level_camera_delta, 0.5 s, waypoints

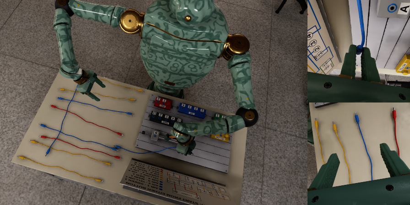R -183 1075 545, 56 82 -14, -25 0 -97, 71. L 283 1149 270, 38 90 -21, 46 1 89, 10. Base. Camera 2083, 8 90 42, 100 -9 0

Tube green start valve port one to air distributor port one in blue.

R500500500500500500500 L375399623523503539490 B500500500
